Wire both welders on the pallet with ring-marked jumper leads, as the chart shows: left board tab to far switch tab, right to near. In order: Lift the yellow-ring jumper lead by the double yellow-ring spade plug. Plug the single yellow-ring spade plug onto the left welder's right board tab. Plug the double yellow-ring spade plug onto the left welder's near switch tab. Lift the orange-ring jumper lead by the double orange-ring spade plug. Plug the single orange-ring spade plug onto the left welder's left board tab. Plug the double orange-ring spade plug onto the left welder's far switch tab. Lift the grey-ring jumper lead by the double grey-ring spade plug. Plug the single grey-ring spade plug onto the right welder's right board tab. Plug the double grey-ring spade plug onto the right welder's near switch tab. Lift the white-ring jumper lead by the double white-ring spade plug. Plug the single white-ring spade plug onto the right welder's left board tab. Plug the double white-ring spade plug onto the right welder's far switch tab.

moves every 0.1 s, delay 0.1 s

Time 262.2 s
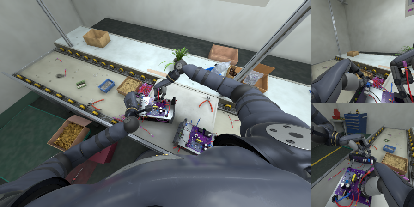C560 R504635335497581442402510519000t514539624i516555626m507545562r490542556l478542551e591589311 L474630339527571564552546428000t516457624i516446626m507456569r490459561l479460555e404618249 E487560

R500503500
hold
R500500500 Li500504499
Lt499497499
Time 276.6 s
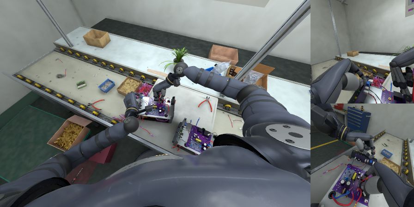C560 R504636334500593462401506515000t515542625i517553626m506544568r490541560l479541554e595587309 L474631339527571565552546428000t516455624i516445626m507455565r490458558l479459553e404618249 E487560

Rt501508497i502490496
R500503500t501504498i501494498m500500502r500500502l501500502
R500502500t501498499i500501499m500500505l501499503
R500502501t500495500i499504500m500500506r500500502
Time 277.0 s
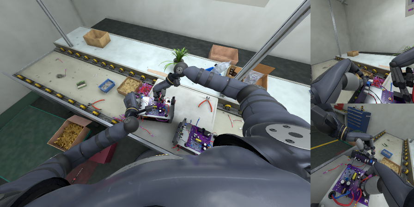C560 R504636334500593462401506515000t515542624i517553626m506544569r490541561l479540555e595587309 L474631339527571565552546428000t516455624i516445626m507455565r490458558l479459553e404618249 E487560

Rt501495500i499505499r500500502l500500502
R500502501t501495501i499505500r500500502l500500502
R500502501t500496501i499504500r500500502
Rt499496501i499501501
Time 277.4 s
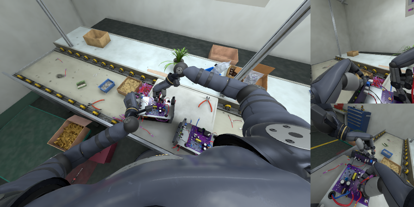C560 R503636334500593462401506515000t516538624i516557625m506544574r490541564l479539558e595587309 L474631339527571564552546428000t516455624i516445626m507455565r490458558l479459553e404618249 E487560

Ri500499500r500499501
Rt499496500r500499501
hold
Rt498496500
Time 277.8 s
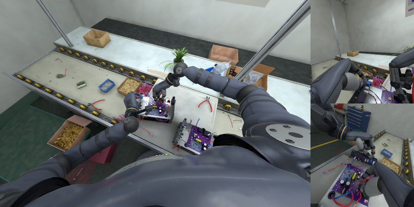C560 R503636334500593462401506515000t516537624i516558626m506544575r490540565l479539559e595587309 L474631339527571564552546428000t516455624i516445626m507455565r490458558l479459553e404618249 E487560

Rt498496501
hold
Rt499502501i500496500
Rt499503500
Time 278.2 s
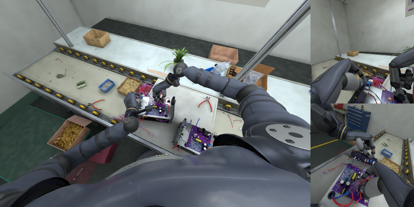C560 R503636334500593462401506515000t516536624i516557625m506544575r490540566l479539559e595587309 L474631339527571564552546428000t516455624i516445626m507455565r490458558l479459553e404618249 E487560

R501501500t499504500i500495500
Rt499504500i500499500
Rt499504500
Rt500505498i501492498m500500499
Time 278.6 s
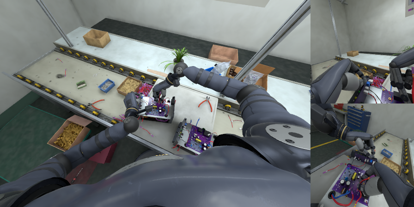C560 R504636334500593462401506515000t516539625i516555626m506544575r490540566l479539559e595587309 L474631339527571564552546428000t516455624i516445626m507455565r490458558l479459553e404618249 E487560

Rt500507497i502489497m500500498r500500498l500501499
Rm500500497l500501498
Ri502491497m500500497r500500497
Rr500501498l500500498
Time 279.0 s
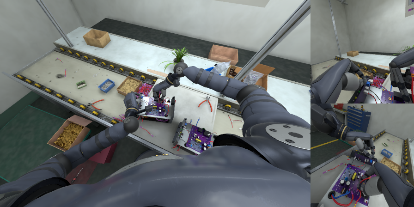C560 R504636334500593462401506515000t516539625i517553626m506544573r490540564l479540558e595587309 L474631339527571564552546428000t516455624i516445626m507455565r490458558l479459553e404618249 E487560

Ri501491497
Rm500500499
hold
hold
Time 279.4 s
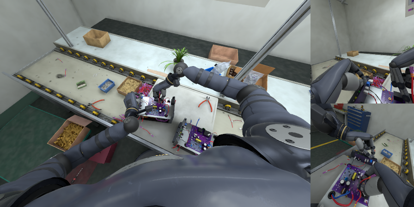C560 R504636334500593462401506515000t516539624i516553626m506544570r490541562l478540556e595587309 L474631339527571564552546428000t516455624i516445626m507455565r490458558l479459553e404618249 E487560

hold
R500502500
R500503500
R500504500
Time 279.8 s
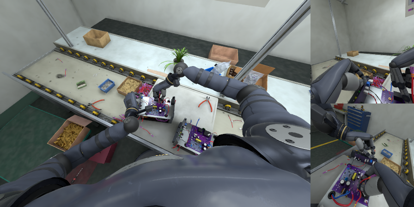C560 R503636334500593462401506515000t516539624i516553626m506544570r490541562l478540556e595587309 L474631339527571564552546428000t516455624i516445626m507455565r490458558l479459553e404618249 E487560

R500505500
hold
hold
hold
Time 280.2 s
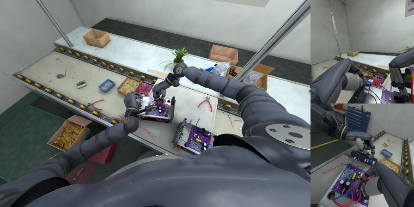C560 R503636334500593462401506515000t516539624i516552626m506544570r490541562l478540556e594587310 L474631339527571565552546428000t516455624i516445626m507455565r490458558l479459553e404618249 E487560

hold
hold
hold
R500506500
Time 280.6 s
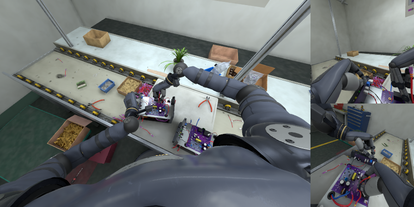C560 R503636334500593462401506515000t516539624i516552626m506544570r490541562l478540556e594587310 L474631339527571565552546428000t516455624i516445626m507455565r490458558l479459553e404618249 E487560

R500507501
R501508500
R501508500
hold
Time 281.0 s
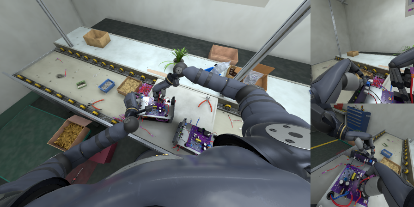C560 R503637335500593463401506515000t516538624i516552626m506544570r490541562l478540556e594588310 L474631339527571565552546428000t516455624i516445626m507455565r490458558l479459553e404618249 E487560

R501508499
hold
hold
hold
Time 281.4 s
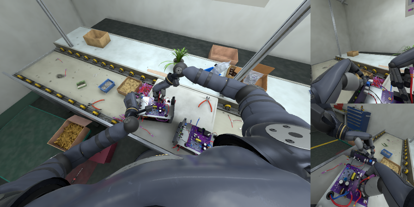C560 R503637335500593463401506515000t516538624i516552626m506544570r490541562l478540556e594588310 L474631339527571565552546428000t516455624i516445626m507455565r490458558l479459553e404618249 E487560

hold
R501508498
hold
R502508497
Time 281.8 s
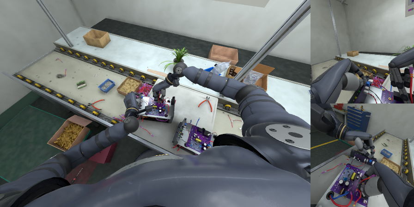C560 R503637335500593463401506515000t516538624i516552626m506544570r490541562l478540556e594588310 L474631339527571565552546428000t516455624i516445626m507455565r490458558l479459553e404618249 E487560

hold
hold
hold
R501509498
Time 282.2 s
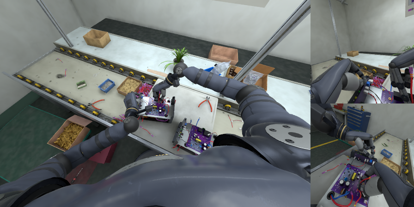C560 R503637335500593463401505515000t516538624i516553626m506544570r490541562l478540556e594588310 L474631339527571565552546428000t516455624i516445626m507455565r490458558l479459553e404618249 E487560

R502509497
R502510497
R501511497
hold
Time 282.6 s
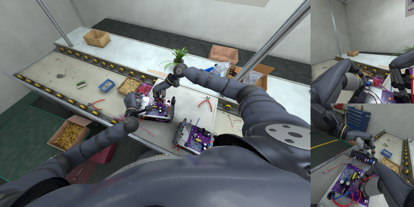C560 R503637334499593463401505515000t516538624i516552626m506544570r490541562l478540556e594588309 L474631339527571565552546428000t516455624i516445626m507455565r490458558l479459553e404618249 E487560

hold
hold
hold
R501505499t500508498i501493498m500500501 L500498501t499496499i501507498m500501501r500500501
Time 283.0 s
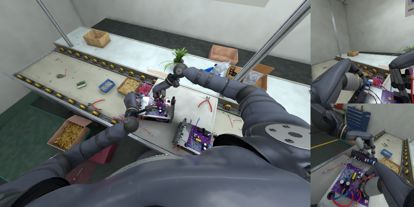C560 R503637334499593463401505515000t516538624i516552626m506544570r490541562l478540556e594588310 L474631339527571565552546428000t516455624i516445626m507455565r490458558l479459553e404618249 E487560

R500501500t499503499i500499499m500500502r500500502l501500501 L501494501t499503500i500502499m500501503r500502503l500500502
R498499500t499497500i499506500m500500504l501499502 L501488501t499509500i499495499r500501504l501503504
R497498500t499495500i499509500r500499503l500499503 L501485500t499511500i499493499m500502505l500501503
Ri499512500r500500502l500500502 L500490500i499493500m500502504r500500502
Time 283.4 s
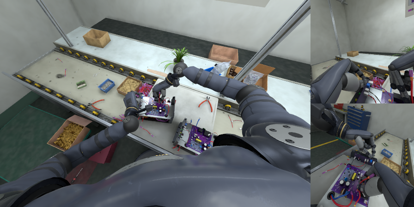C560 R503636334500593462401506515000t516536625i517552626m506544572r490541564l479539558e594587309 L474628338527572564551546427000t515459624i516445625m507456568r490459561l479460555e404618249 E487560

Rt499497500i499507499 Lm500501504r500500502l500500502
R499499500i500502499r500500501
Rt500498500i500499500 Lm500499501r500500502
Lm499499501r500500502l500500502
